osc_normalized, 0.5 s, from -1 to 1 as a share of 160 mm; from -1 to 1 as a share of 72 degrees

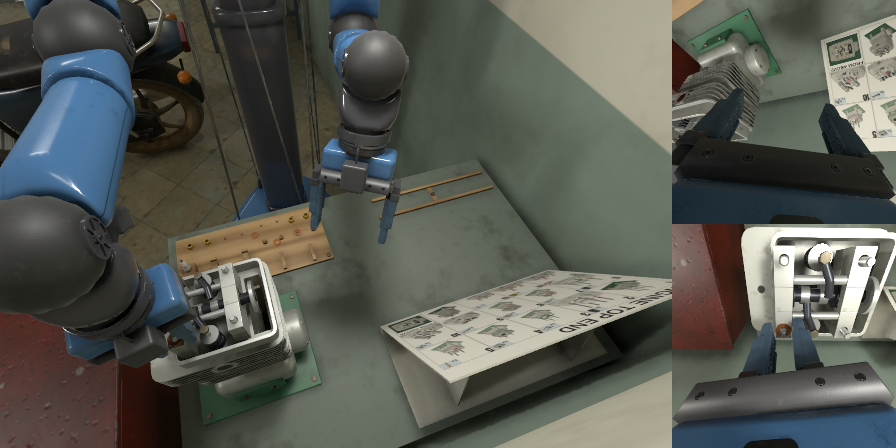R 665 -103 295, -3 -1 -100, -35 94 0, 24. L 528 137 276, 39 -17 -90, 39 92 0, 94. Base. Camera 803 72 714, -54 9 -84, 15 99 1

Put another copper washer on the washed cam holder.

[-0.061, -0.123, 0.147, 0.018, -0.017, 0.013, 0.51, -0.197, -0.104, -0.277, 0.023, 0.067, 0.014, -0.15, 0.000, 0.000, 0.000]
